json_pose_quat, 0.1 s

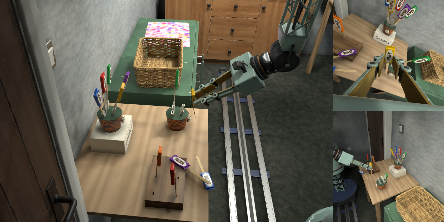R 515 -498 996, 78 11 -62, 36 -88 30, 31. Base. Camera 303 482 1687, 27 -75 -61, -94 -34 1
{"arm": {"position": [0.515, -0.498, 0.996], "rotation": [0.057, 0.869, 0.237, 0.431], "gripper": 0.031}, "base": [0.000, 0.000, 0.000]}

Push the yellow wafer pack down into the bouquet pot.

{"arm": {"position": [0.512, -0.512, 1.011], "rotation": [0.033, 0.837, 0.206, 0.506], "gripper": 0.029}}
